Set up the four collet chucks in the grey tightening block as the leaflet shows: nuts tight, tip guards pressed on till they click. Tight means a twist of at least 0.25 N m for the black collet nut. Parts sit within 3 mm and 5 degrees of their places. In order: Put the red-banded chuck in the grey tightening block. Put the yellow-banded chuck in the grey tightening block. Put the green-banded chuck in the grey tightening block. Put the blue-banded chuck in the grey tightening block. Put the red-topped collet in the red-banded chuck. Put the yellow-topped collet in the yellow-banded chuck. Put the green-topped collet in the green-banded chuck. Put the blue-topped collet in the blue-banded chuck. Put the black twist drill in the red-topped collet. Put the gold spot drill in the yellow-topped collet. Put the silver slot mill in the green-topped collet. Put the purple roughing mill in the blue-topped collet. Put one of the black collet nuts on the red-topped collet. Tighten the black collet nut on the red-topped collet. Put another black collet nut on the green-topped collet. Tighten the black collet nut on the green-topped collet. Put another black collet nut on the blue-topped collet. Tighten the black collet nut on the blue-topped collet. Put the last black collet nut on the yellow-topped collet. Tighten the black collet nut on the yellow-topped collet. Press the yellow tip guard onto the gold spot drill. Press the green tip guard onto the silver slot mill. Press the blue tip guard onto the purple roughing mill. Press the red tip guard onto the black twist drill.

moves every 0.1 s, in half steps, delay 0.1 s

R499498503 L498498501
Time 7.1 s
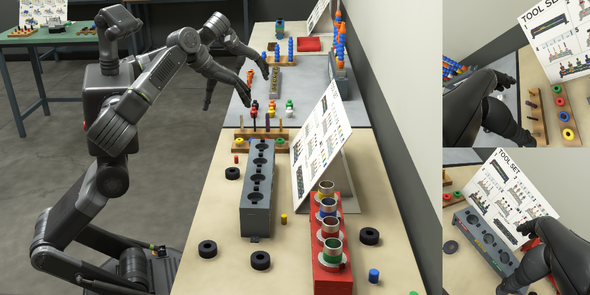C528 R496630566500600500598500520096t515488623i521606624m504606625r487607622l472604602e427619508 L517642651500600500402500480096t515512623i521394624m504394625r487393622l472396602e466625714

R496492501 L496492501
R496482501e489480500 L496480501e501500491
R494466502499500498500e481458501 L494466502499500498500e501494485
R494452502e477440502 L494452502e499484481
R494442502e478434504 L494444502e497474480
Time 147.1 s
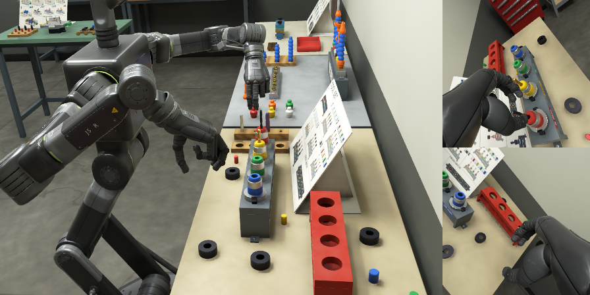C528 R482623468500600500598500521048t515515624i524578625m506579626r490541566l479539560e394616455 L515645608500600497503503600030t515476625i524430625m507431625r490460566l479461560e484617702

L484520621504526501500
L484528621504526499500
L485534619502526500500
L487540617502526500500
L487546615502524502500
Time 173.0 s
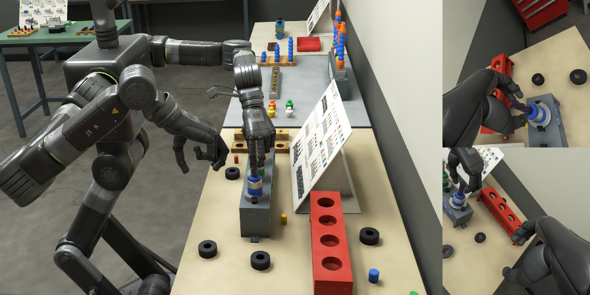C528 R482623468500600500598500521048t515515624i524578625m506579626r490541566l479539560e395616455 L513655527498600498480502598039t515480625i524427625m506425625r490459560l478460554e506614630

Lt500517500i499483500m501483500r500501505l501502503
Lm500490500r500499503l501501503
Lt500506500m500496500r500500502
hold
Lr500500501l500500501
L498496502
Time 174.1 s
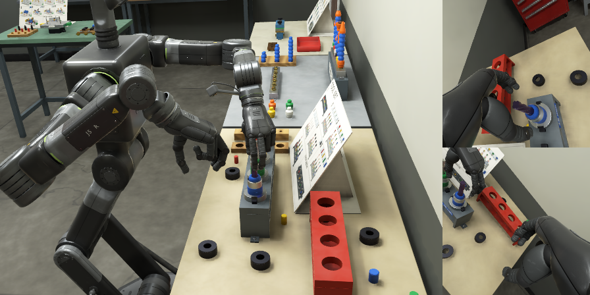C528 R482623468500600500598500521048t515515624i524578625m506579626r490541566l479539560e395616455 L512650527498600498480502598072t515497624i523410625m506410625r490460566l479461559e506612630

Re496494501 L488434518500498500500e501458510
L474452536500496500500
L457488558502492500500
L445518574502490498500
L441538585502490498500
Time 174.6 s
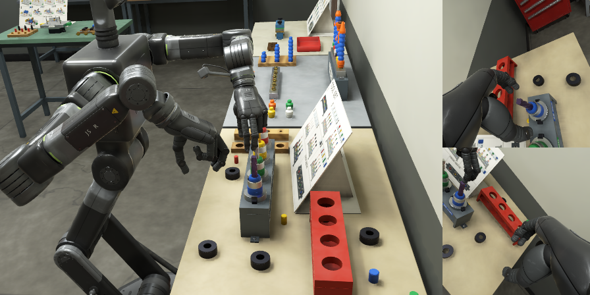C528 R482623468500600500598500521048t515515624i524578625m506579626r490541566l479539560e394615455 L505644537499600498475501597072t515497624i523410625m506410625r490460566l479461559e507606640

L437546587502490500500
L437550587502488502500
L443552590502488500500
L454554593502488500500e489526572
Re502506500 L468558597502486500500e484526579
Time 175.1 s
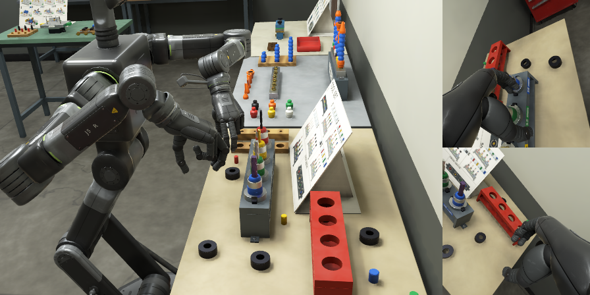C528 R482623468500600500598500521048t515515624i524578625m506579626r490541566l479539560e394615455 L491657559500600499465501594072t515497624i523410625m506410625r490460566l479461559e506613658

L483560599502486500500
L501562599502486500500
L515560597502486502500
L525564596500486502500
L530566593500486500500
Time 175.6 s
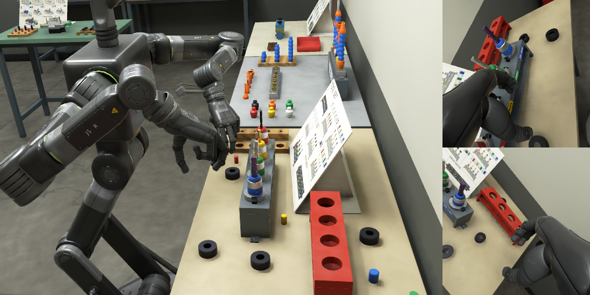C528 R482623468500600500598500521048t515515624i524578625m506579626r490541566l479539560e394616455 L492672582500600500454500589072t515497624i523410625m506410625r490460566l479461559e498621682

L529574583500488500500
L525584563502490500500e457530554
L516584542502494500500
L509570521
L503548508
